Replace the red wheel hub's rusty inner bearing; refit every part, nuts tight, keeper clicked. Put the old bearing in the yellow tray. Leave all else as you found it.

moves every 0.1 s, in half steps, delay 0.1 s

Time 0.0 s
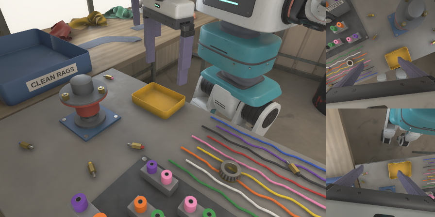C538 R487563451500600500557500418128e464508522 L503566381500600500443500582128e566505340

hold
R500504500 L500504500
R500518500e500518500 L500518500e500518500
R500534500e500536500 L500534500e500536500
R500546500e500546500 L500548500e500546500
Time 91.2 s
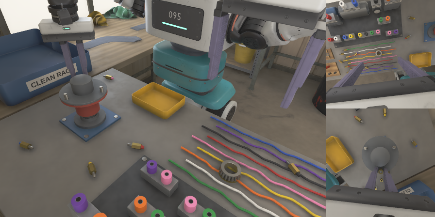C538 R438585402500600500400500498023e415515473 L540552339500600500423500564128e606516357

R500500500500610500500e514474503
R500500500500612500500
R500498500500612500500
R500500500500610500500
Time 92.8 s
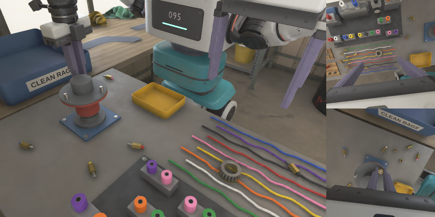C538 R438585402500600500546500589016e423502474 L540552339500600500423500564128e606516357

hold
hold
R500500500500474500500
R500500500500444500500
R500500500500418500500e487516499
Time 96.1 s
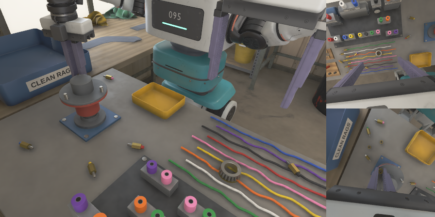C538 R438583402500600500595500469016e410528471 L540552339500600500423500564128e606516357

hold
hold
R500484500
R500468500500502500500
R494464502500512500500
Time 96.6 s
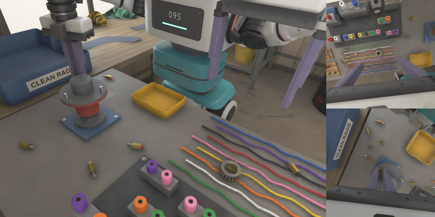C538 R438580402500600500595500469016e411526471 L540552339500600500423500564128e606516357

R486470504500526500500
R474488505500550500500
R464506507500570500500
R456516508500584500500e493496525
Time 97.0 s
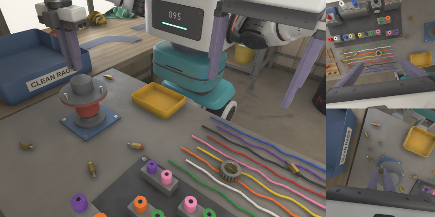C538 R433577403500600500578500438016e410525473 L540552339500600500423500564128e606516357

R454520509500590500500
R452520510500592500500
R452522510500592500500
R451522508500592500500
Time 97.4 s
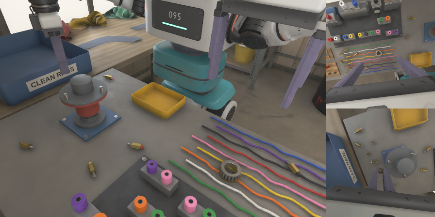C538 R424581405501600500529500404016e409525479 L540552339500600500423500564128e606516357

R452524510501592502500e495502519
R454530509501594502500e495500519
R454534509498594501500
R454546509498590501500
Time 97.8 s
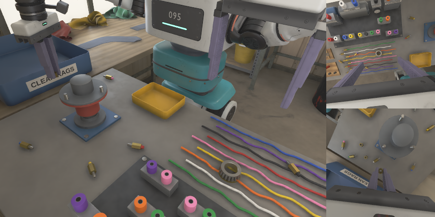C538 R414587407500600500460500408016e407527483 L540552339500600500423500564128e606516357

R457562507500582500500
R469578505500558500500
R484590503500530500500
R496580502500512500500e495526498
